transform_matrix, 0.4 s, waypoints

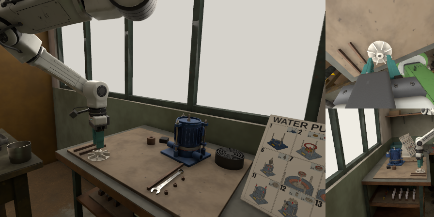R 320 301 73, 0 0 -100, -1 -100 0, 40. Base. Camera 114 -444 378, 57 80 -20, 82 -58 4
matrix: 1.000 -0.010 0.002 0.320 -0.010 -1.000 -0.002 0.301 0.002 0.002 -1.000 0.073; gripper: 0.040
base: 0.000 0.000 0.000

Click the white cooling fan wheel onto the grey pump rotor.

matrix: 1.000 -0.010 0.003 0.321 -0.010 -1.000 -0.002 0.301 0.003 0.002 -1.000 0.041
